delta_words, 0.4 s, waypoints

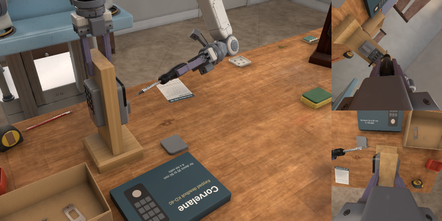R -165 365 664, 1 100 -1, -86 0 -52, 35. L 27 433 751, -69 0 -72, 54 -66 -52, 29. Camera 649, 0 60 80, 100 1 0

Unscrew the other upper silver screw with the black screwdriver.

R down 7 away 3 tipaway 0 close 10 L left 19 up 1 near 16 tipnear 32 ccw 5 tipright 36 close 10
